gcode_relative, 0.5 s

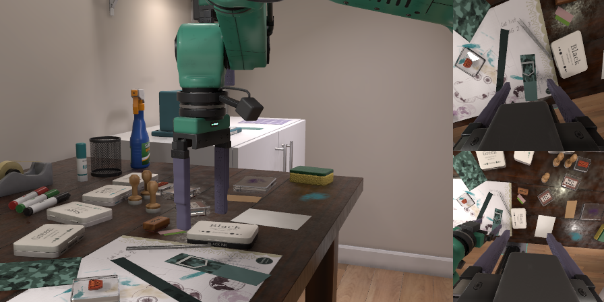R 515 -162 264, 0 0 -100, 0 -100 0, 80. L 471 8 82, 0 -1 -100, -20 -98 0, 80. Camera 174 661 288, 37 -92 -16, -93 -37 0

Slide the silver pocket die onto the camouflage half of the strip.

T2 G91 G1 X-8.3 Y1.7 Z19.8
